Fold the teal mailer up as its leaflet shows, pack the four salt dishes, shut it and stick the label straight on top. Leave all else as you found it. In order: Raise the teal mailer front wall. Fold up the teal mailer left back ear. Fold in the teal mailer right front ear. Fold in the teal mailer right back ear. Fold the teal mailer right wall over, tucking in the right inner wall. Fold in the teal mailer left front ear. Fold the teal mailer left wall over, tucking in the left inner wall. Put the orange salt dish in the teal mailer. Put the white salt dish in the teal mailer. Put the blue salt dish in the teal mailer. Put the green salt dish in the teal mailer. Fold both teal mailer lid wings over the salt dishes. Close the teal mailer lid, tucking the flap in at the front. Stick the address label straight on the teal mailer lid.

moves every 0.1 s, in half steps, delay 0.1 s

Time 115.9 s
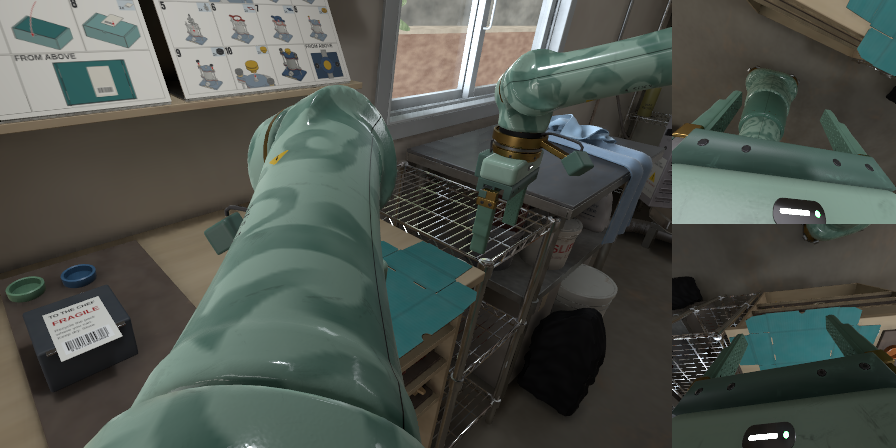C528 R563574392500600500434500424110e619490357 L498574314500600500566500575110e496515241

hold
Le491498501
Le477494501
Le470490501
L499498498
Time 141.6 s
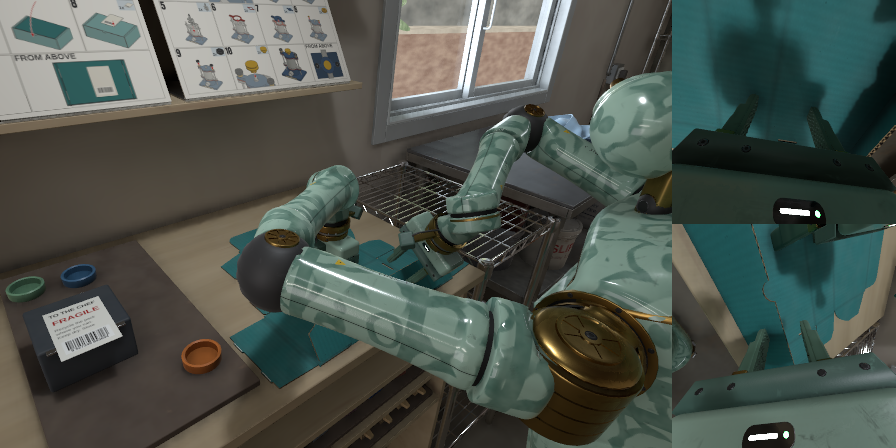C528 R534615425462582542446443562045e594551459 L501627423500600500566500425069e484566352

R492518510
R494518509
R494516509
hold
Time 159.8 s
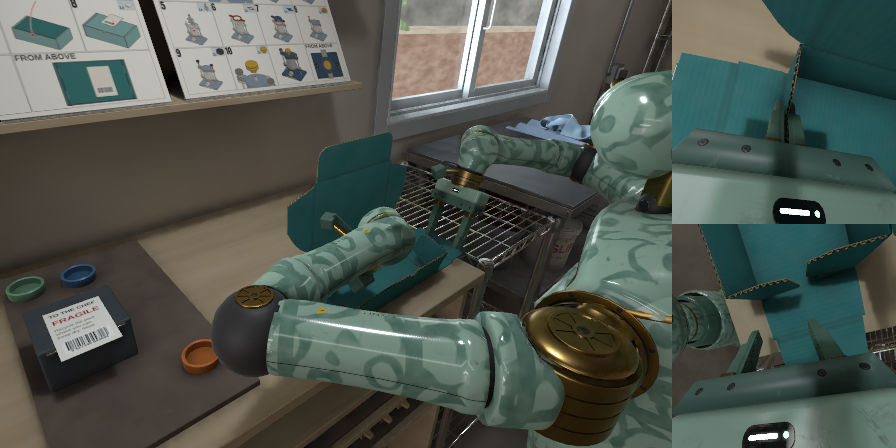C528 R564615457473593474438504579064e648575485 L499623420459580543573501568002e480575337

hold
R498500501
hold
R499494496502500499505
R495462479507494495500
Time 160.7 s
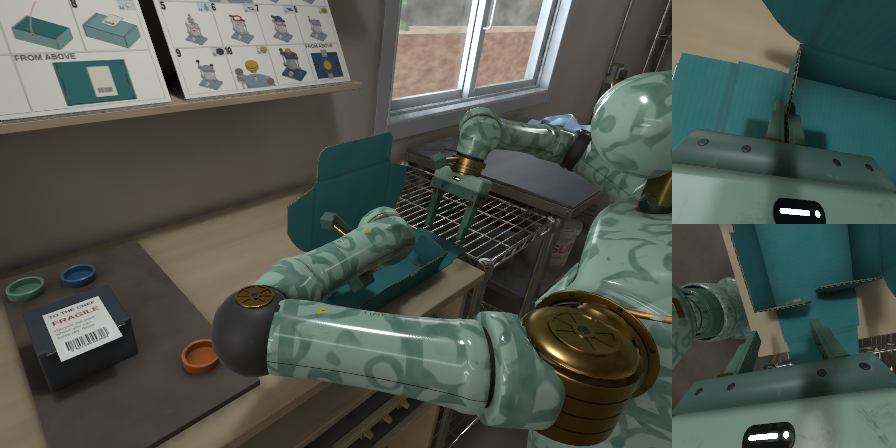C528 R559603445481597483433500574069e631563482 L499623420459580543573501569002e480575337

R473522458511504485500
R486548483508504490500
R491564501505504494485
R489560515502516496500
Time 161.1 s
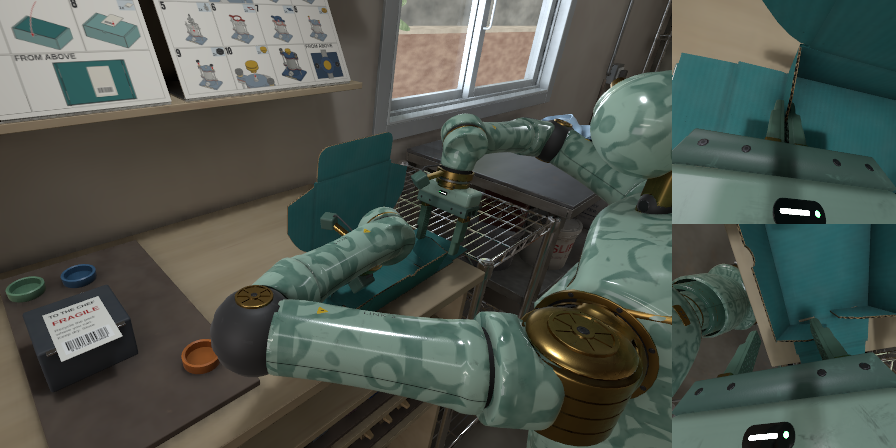C528 R554610438492599492434501575069e620563479 L499623420459580543573501568002e480575337

R484548523498532497508
R495532528495562496500
R510522529494588495507
R522508521494594495500
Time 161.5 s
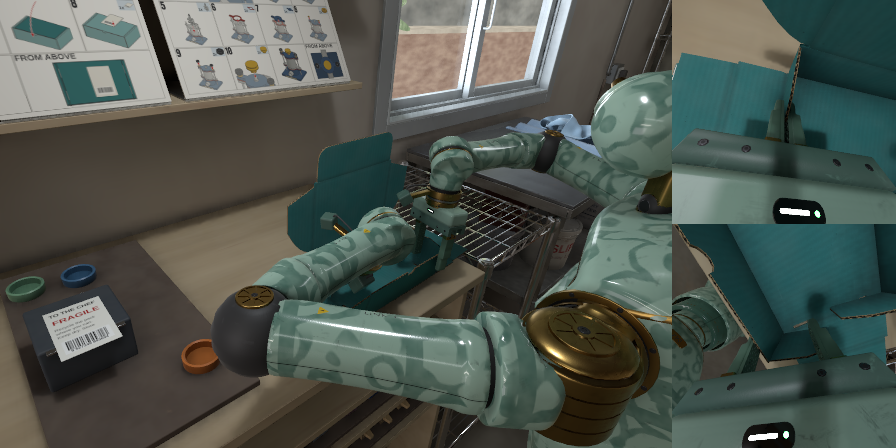C528 R553619443493599492465505594071e622570480 L499623420459580543573501568002e480575337

R527502511494588495500
R527500501494584495500
R528500495493584493495
R525500488493586493500
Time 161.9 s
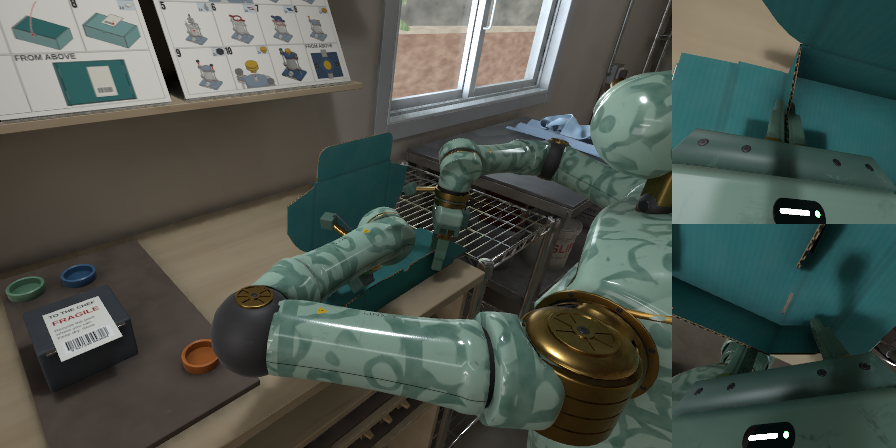C528 R559619444492599493532510594071e627574482 L499623420459580543573501568002e480575337

R519500482493588493492
R514500478493582493500
R509500474493574493490e487528495
R503500476495568493500
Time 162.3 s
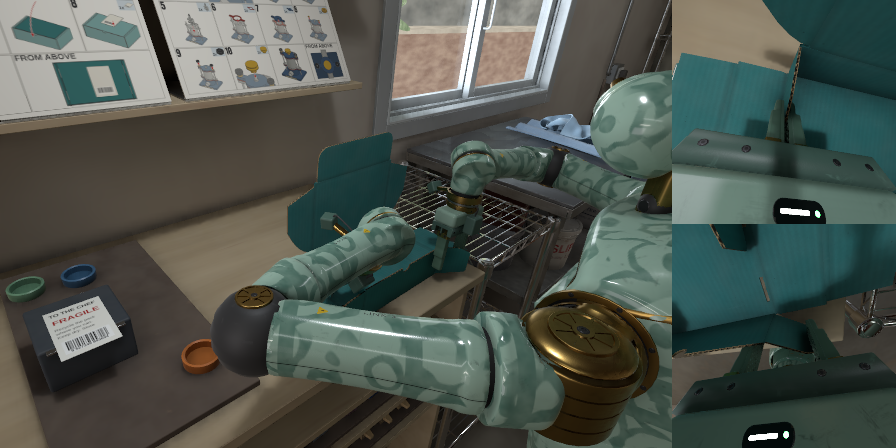C528 R564619440492599493583511555049e627579482 L499623420459580543573501568002e480575337

R498500479497558495497
R497500485495544496500
R496500491496528498500
R498502497499514498500
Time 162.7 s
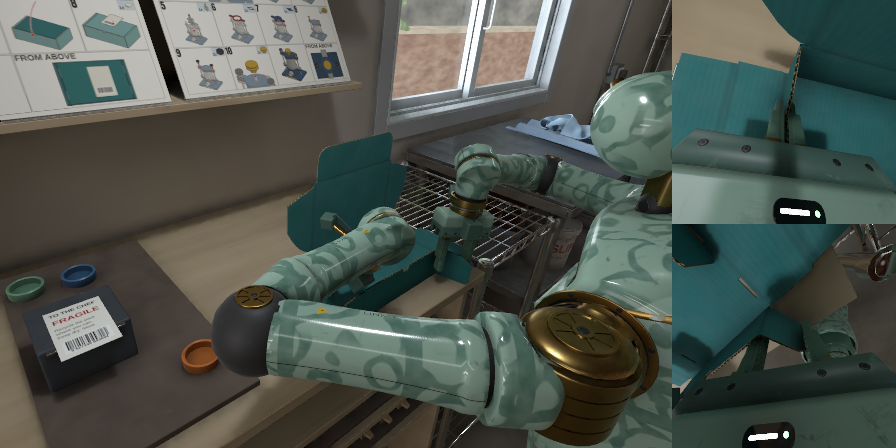C528 R564619436492599493598509518046e624582481 L499623420459580543573501568002e480575337

R498500501500498500513
R501492512502464503500
R501480523505432504522
R498466528508416504500
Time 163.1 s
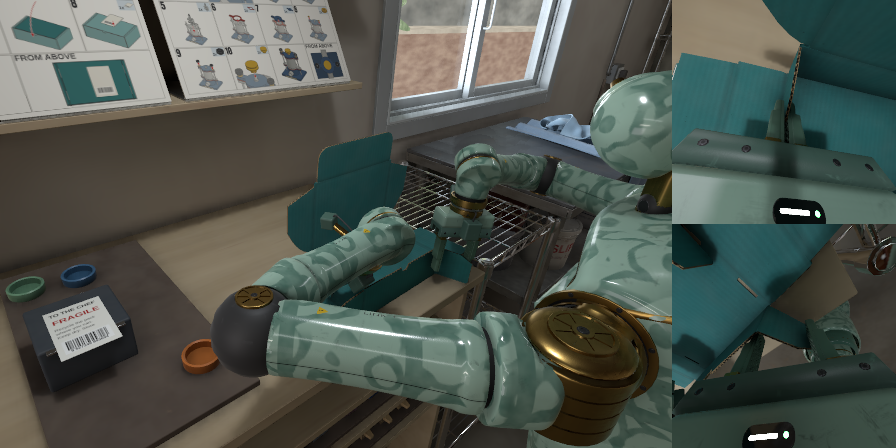C528 R564618437492599493594510534068e625579482 L499623420459580543573501568002e480575337

R492454527507408507507
R487444523507404507500
R484442518506410505500
R490462510504444502500
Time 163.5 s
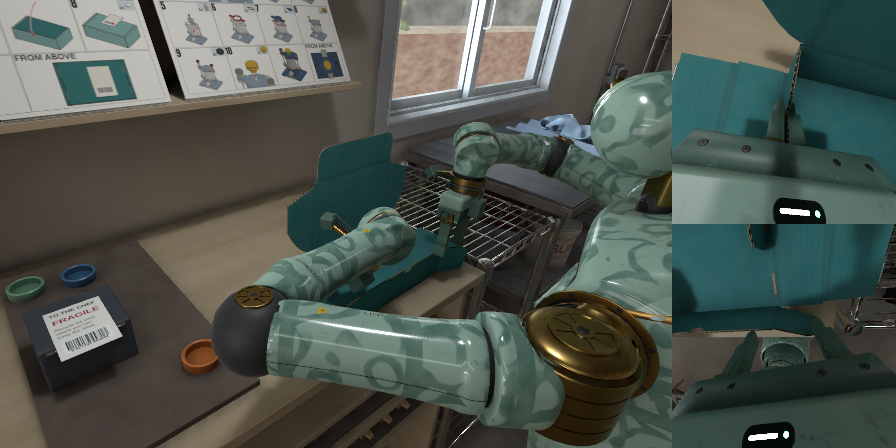C528 R562607442492599493549510587075e627566482 L499623420459580543573501568002e480575337

R495488503501482502500
hold
R498502501500500500500
hold
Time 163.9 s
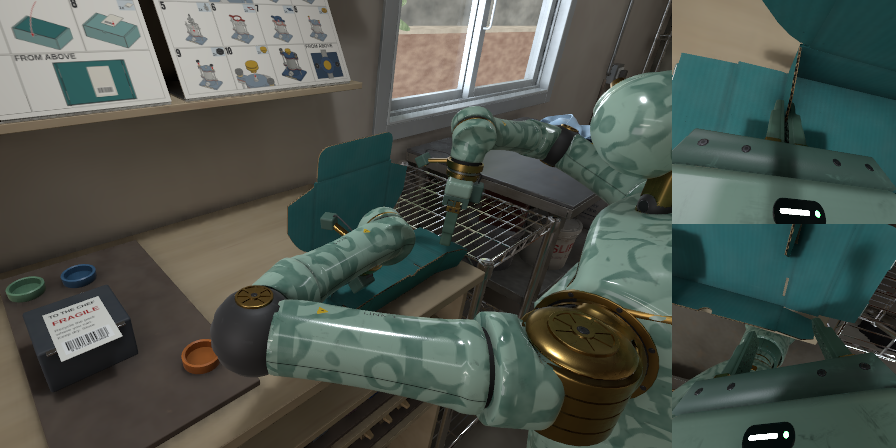C528 R561604443492599492533510594075e627564481 L499623420459580543573501568002e480575337

R497500499503494501492
R491500487510460500500
R483502475520426501492
R477502470524410500500
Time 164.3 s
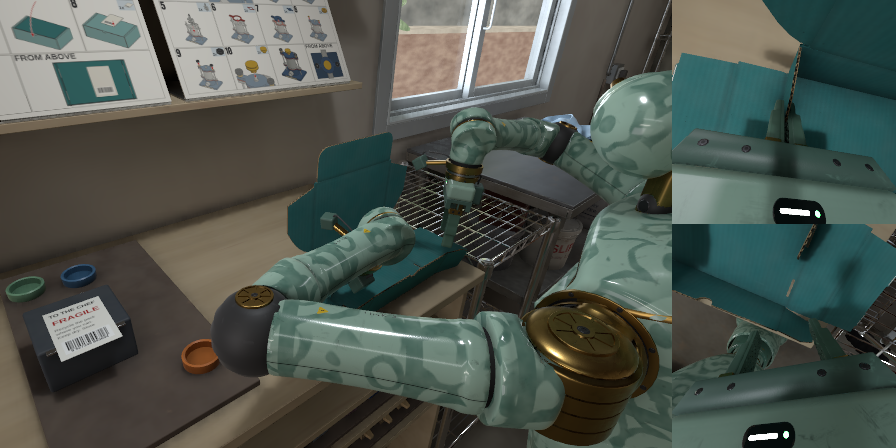C528 R559604440493600498504502600060e622560480 L499623420459580543573501568002e480575337

R477502470524408500492
R477502470524408500500
R477504470527414504494e468476478
R479524476532448515500
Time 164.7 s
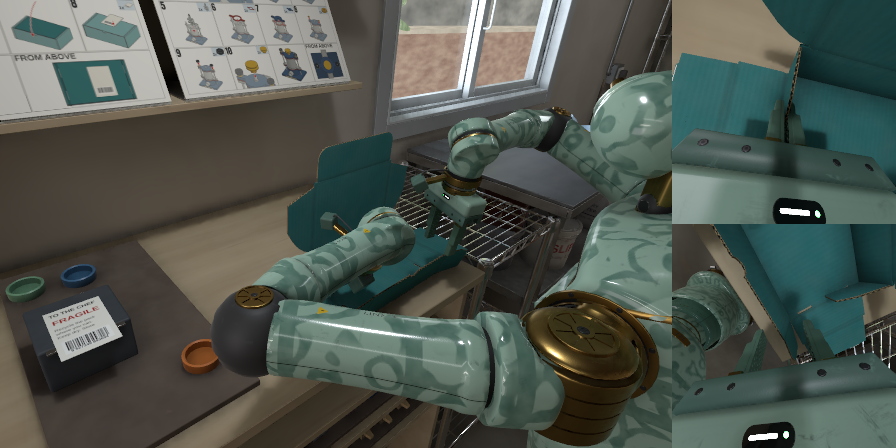C528 R554605433489599513439483578046e614553474 L499623420459580543573501568002e480575337

R479540487536482528500
R467526513535498534500
R455506538531500532500
R453506549520500523500
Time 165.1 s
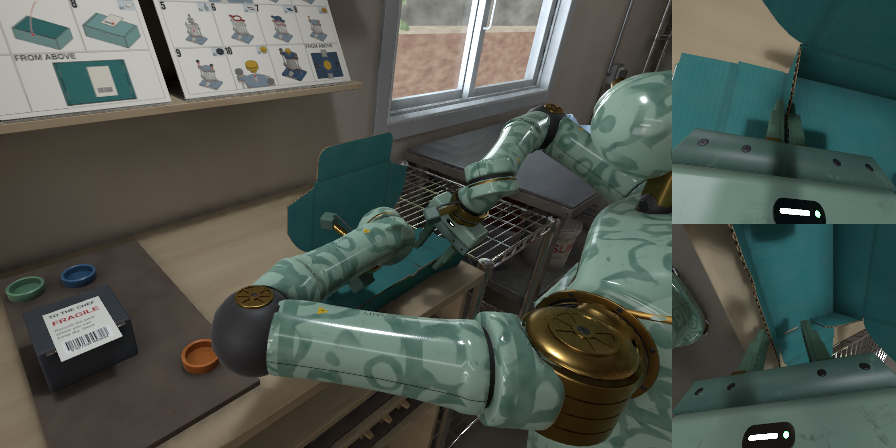C528 R547610436466587537441450563046e610551471 L499623420459580543573501568002e480575337

R457514547512500514497
R470518535506502505497
R484518518
R489520512
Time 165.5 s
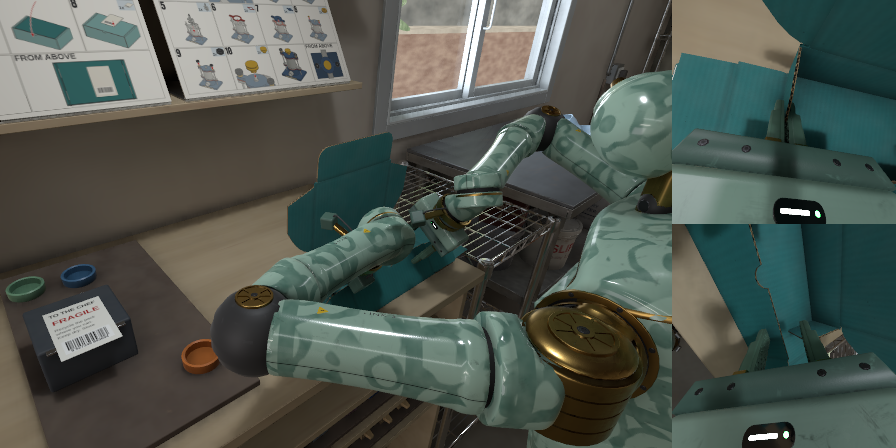C528 R541613443462582542444443561043e609553472 L499623420459580543573501568002e480575337

R491522508
R495522506500500500500
R495522506
R495524506499500498503
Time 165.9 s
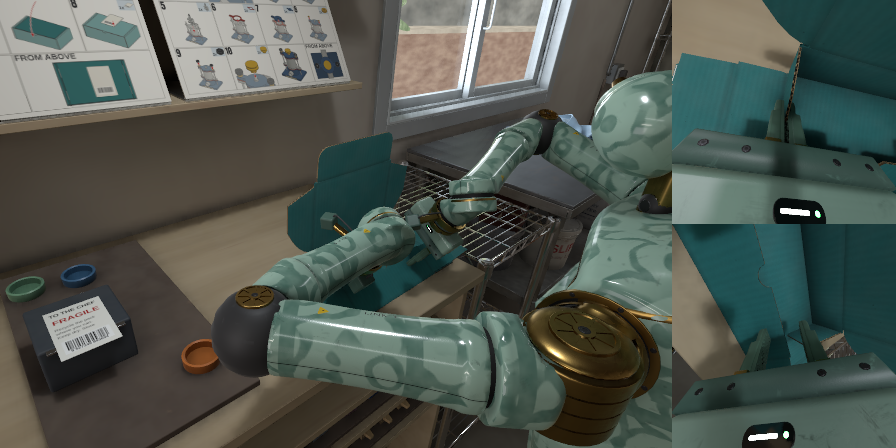C528 R540615444461582542445442560041e609555472 L499623420459580543573501568002e480575337

R495526506
hold
hold
R496524505
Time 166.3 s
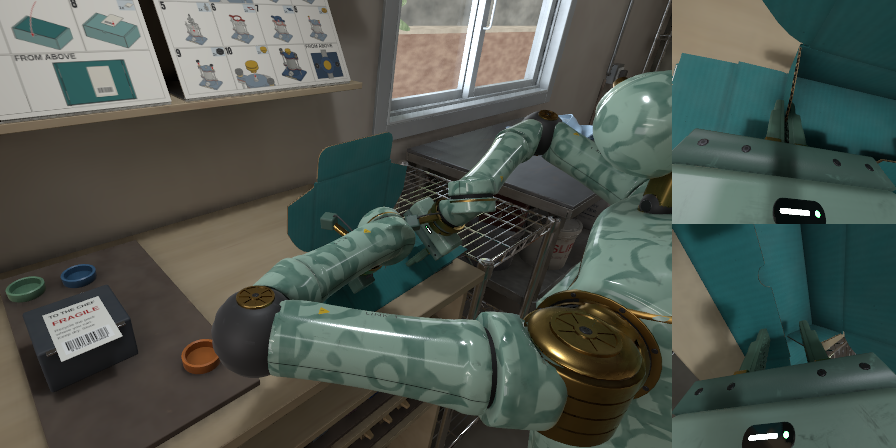C528 R539616444461582542445442560042e609555472 L499623420459580543573501569002e480575337

hold
hold
hold
hold
